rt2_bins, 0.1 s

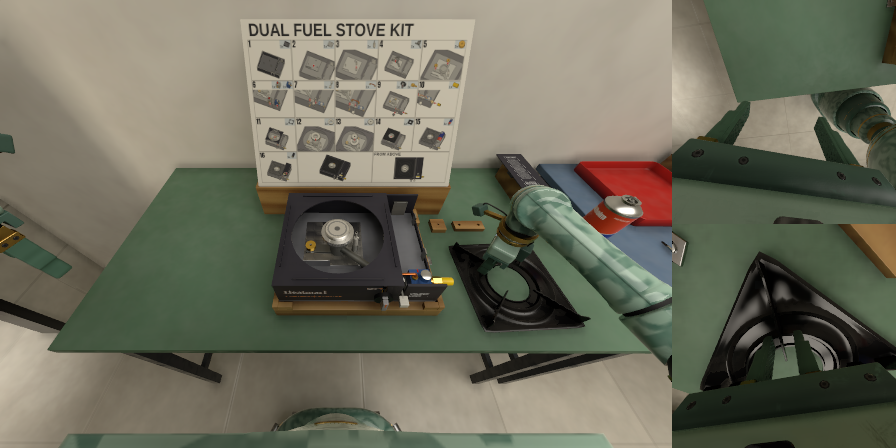R 462 -382 17, -1 -1 -100, 74 -67 0, 26. L 334 431 256, 0 0 -100, -35 -94 0, 87. Base. Head 0 50. Camera 152 0 546, 64 0 -76, 0 -100 0

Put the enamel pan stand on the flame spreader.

0 128 128 128 128 128 128 194 128 128 128 128 128 128 53 128 128 128 128 128
